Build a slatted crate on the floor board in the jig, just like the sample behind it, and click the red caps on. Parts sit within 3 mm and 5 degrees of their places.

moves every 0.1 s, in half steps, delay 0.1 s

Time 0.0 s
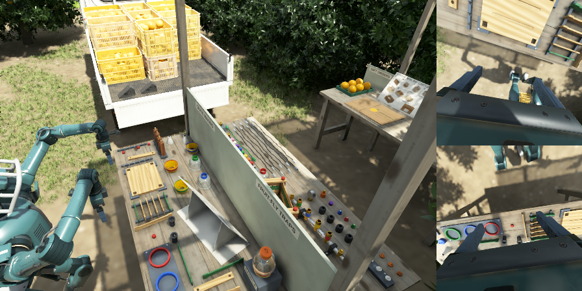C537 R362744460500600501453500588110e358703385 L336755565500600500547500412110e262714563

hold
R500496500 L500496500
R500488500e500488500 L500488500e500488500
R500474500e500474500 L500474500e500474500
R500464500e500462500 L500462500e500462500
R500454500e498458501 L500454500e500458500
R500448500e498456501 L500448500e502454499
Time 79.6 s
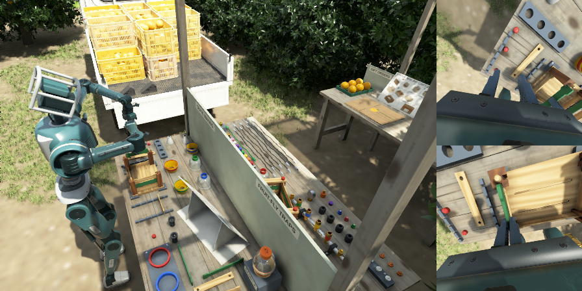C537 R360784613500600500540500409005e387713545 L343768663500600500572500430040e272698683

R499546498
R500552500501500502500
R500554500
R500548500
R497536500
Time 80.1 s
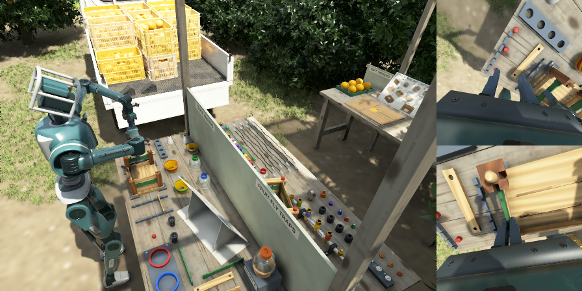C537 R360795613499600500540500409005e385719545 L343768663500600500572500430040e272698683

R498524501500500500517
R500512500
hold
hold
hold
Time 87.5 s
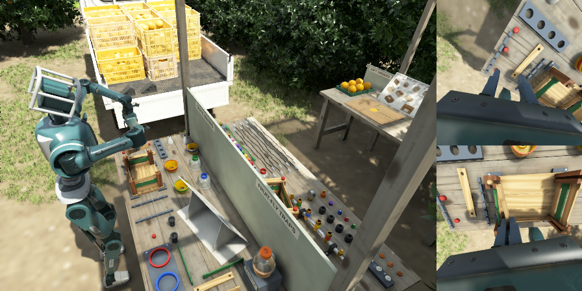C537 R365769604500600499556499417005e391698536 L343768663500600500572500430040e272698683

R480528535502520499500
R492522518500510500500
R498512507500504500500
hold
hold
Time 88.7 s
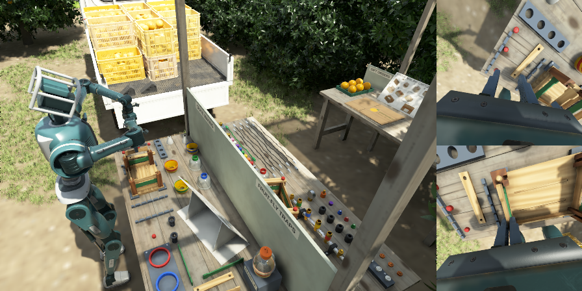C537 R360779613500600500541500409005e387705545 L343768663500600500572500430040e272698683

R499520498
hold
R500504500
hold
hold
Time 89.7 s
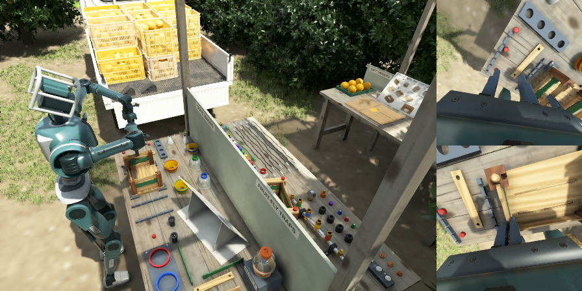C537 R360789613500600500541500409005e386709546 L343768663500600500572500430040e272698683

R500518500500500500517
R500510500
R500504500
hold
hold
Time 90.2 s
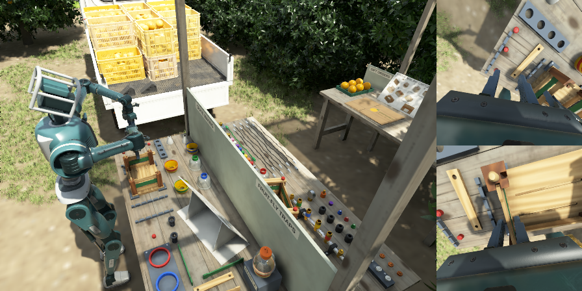C537 R360792613500600500541500409022e385712547 L343768663500600500572500430040e272698683

hold
R500480500
R502462499e505470496
R502448499
R502448499498500501504
R503454492498498501500
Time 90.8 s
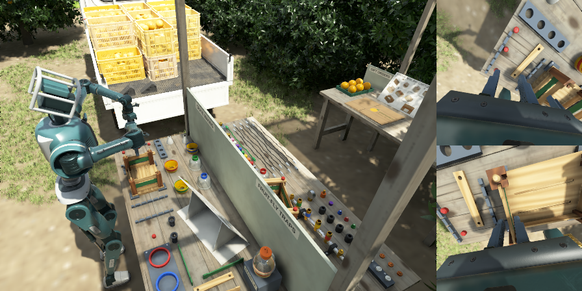C537 R360784613500600500541500409022e386707546 L343768663500600500572500430040e272698683

R512468477500494500500
R525484452500488500500
R539496426499482498500
R549500404497476500500
R554500392497472500500
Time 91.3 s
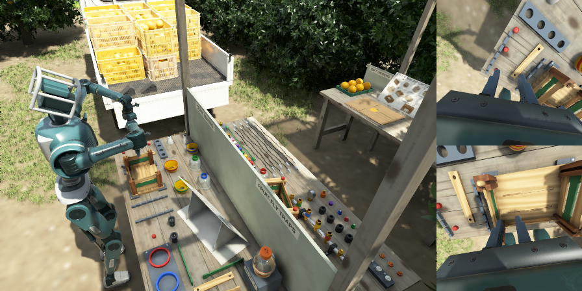C537 R366778601500600500550500413026e391702537 L343768663500600500572500430040e272698683

R558500386496470498500
R556500388497470497500
R556500388499470498500
R556500388497472500500e505486387
R558500386496472498500e495484388
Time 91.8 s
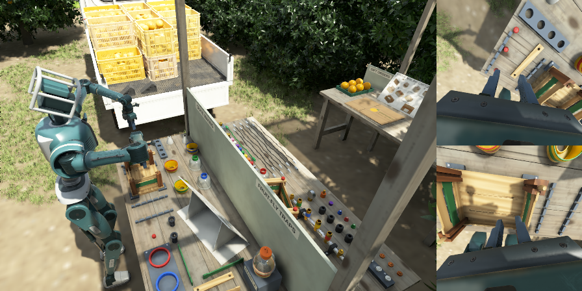C537 R381778572502600498571498430026e399699507 L343768663500600500572500430040e272698683

R556500388497470497500e486488383
R556500388499470498500
R557500389499472498500
R559500388497472497500
R557500389497470497500e452504396
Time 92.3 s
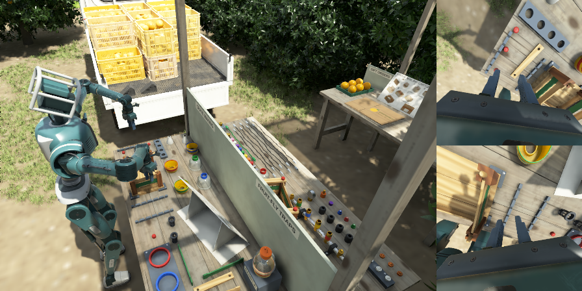C537 R397778542505600498587495451026e395697476 L343768663500600500572500430040e272698683

R557500389497470497500e446506404
R557502389497470497500e441512411
R557502389499470498500e438518419
R559500388499470498500e436528426
R559504388499470496500
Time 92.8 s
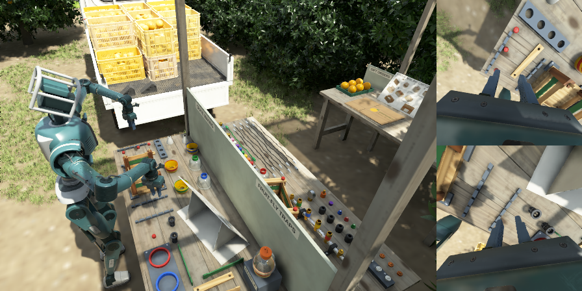C537 R411779516507600498596493473026e380700450 L343768663500600500572500430040e272698683

R558510386499470496500
R556518391500470497500
R557526392499470498500
R557536395499472498500
R554544397500472497500
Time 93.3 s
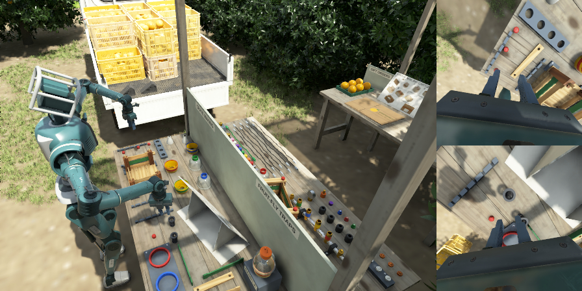C537 R427783484510600500600490501026e367706438 L343768663500600500572500430040e272698683

R551548397500472497500
R553548396499472496500
R554548397499472496500
R552548402500472497500
R548544408500476497500
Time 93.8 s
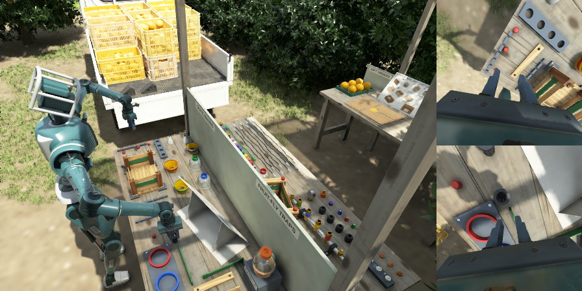C537 R442795457512599503596488526026e368708439 L343768663500600500572500430040e272698683

R541536422500478497500
R531526444500484497500
R521516463500490497500
R510508481
R505502493500498500500
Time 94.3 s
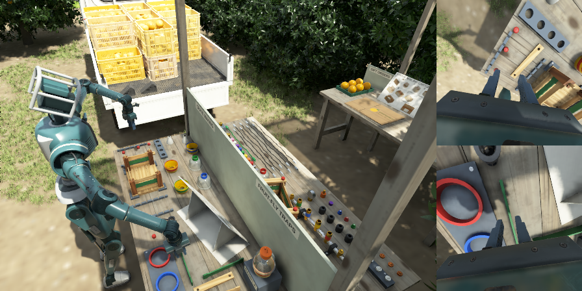C537 R450803441513599506591486539026e376714446 L343768663500600500572500430040e272698683

R502500499
hold
hold
R502514499499500498500
R506530498
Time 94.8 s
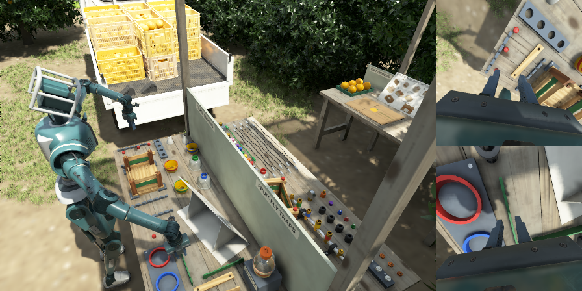C537 R450803441513599506591486540026e377714447 L343768663500600500572500430040e272698683

R509540498
R509542498502498499500
R507536499
R504528499
R503516500
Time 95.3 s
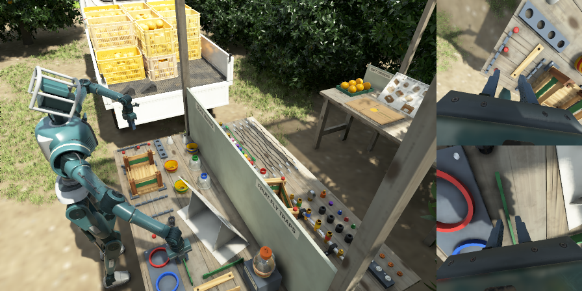C537 R452813440514599506590485540026e380721452 L343768663500600500572500430040e272698683

hold
R500500500
R500498500500500500474
hold
R500500500
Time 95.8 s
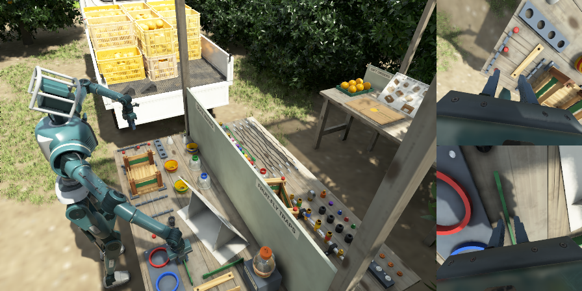C537 R452814440514599506590485540016e381723454 L343768663500600500572500430040e272698683

hold
hold
hold
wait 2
R498482501
R495460504
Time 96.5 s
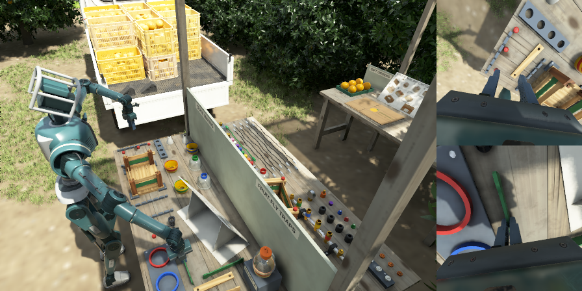C537 R452814440514599506590485540005e381723454 L343768663500600500572500430040e272698683

R489434512
R483416523
R479400531498500501500
R476388537
R474384541
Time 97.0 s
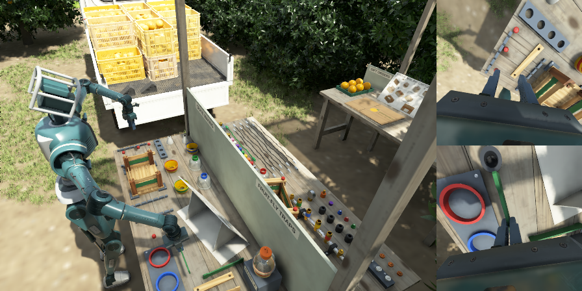C537 R448793445514599505590485541005e373711443 L343768663500600500572500430040e272698683

R470386545500500503500
R462398557
R451416572500500503500
R440442586500500503500
R434468597500500506500
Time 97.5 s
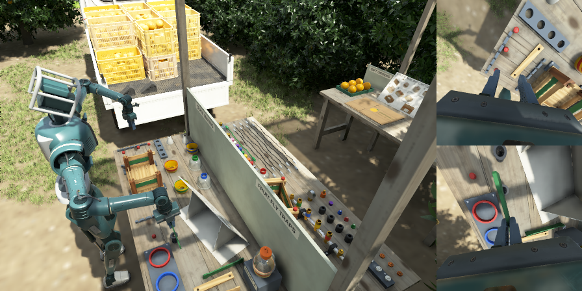C537 R438767460513599505590486540005e360707434 L343768663500600500572500430040e272698683

R429488604
R427498605500500506500
R426502607
R426502607
R427502605500498506500
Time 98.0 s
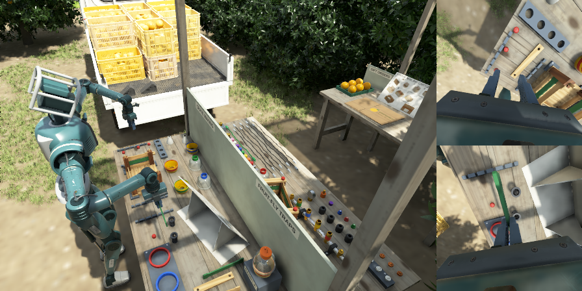C537 R421764484511599504591489540005e358707433 L343768663500600500572500430040e272698683

R427502605e544480526 Le499500498
R427502605500500506500
R427500605
R426502604500500506500
R429500604e574472570
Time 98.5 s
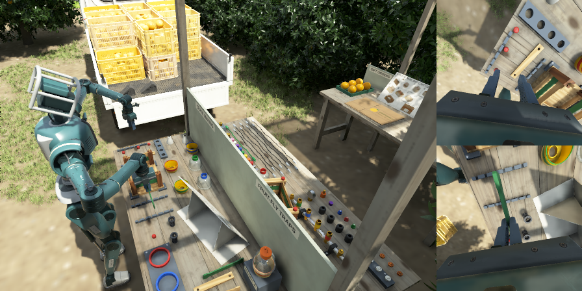C537 R400765514507600502591492541005e370703440 L343768663500600500572500430040e272698684

R429500604500500503500e578466586
R429500604500500503500e577468600
R429500604500500506500e573476617
R429500604e563478628
R429500604500500503500
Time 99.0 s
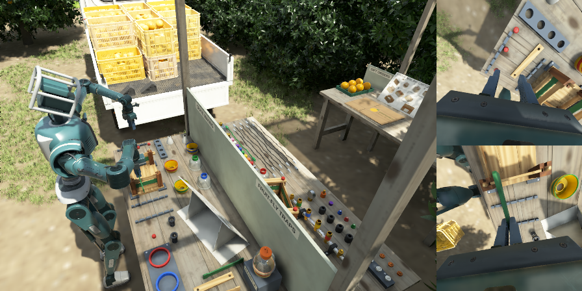C537 R383765539505600501591495541005e389696464 L343768663500600500572500430040e272698684

R429500604500500503500
R429504604
R430510603500502503500
R434524597500500503500e502514636
R438536591501500504500e490522625
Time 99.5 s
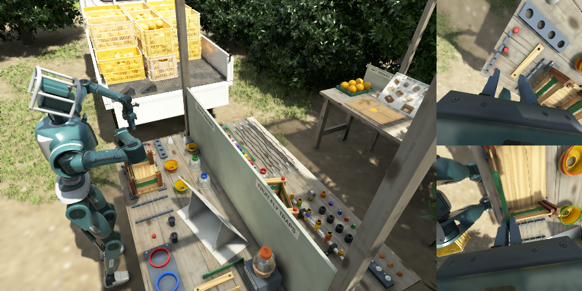C537 R364766566502600500591498541005e399694502 L343768663500600500572500430040e272698684

R449540573e488526596
R463538556500500503500e485524574
R479530534e491520542
R490522516
R497512505
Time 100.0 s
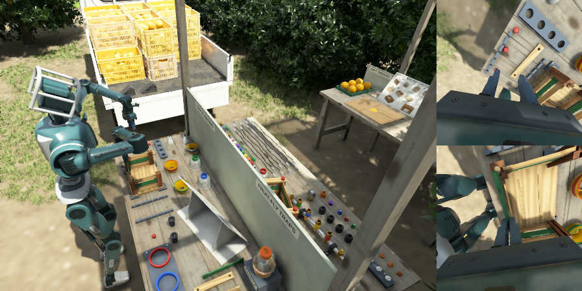C537 R352775583500600499591500541005e396699526 L343768663500600500572500430040e272698684

hold
hold
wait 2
R502510496502500499500
R502520493
R502526493502500499500
